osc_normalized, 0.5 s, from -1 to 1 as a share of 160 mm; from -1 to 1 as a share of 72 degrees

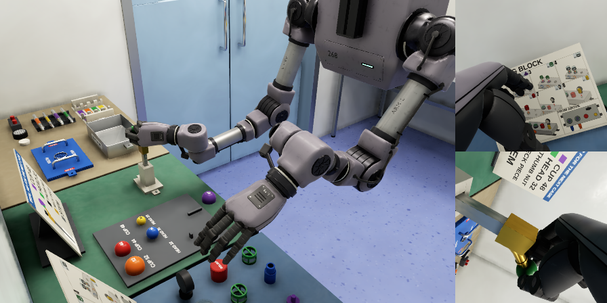R 549 -463 198, 9 -99 -5, 99 9 6, 22, tips 15 29 124, 22 66 125, 5 66 125, -12 43 56, -28 40 50. L 646 208 285, 31 -25 -92, -95 -17 -28, 96, tips 15 12 123, 26 -105 124, 5 -106 125, -16 -106 122, -40 -102 103. Base. Camera 964 691 819, -48 -71 -51, -82 57 -1

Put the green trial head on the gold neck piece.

[0.000, 0.000, 0.000, 0.000, 0.000, 0.000, 0.48, -0.032, -0.194, 0.073, 0.006, 0.112, 0.036, 0.000, 0.093, 0.038, 0.000, 0.000, 0.000, 0.000, 0.000, 0.000, 0.000, 0.000, 0.000, 0.000, 0.000, 0.000, -1.00, 0.000, 0.000, 0.000, 0.000, 0.000, 0.000, 0.000, 0.000, 0.000, 0.000, 0.000, 0.000, 0.000, 0.000, 0.000, 0.000, 0.000, 0.000]
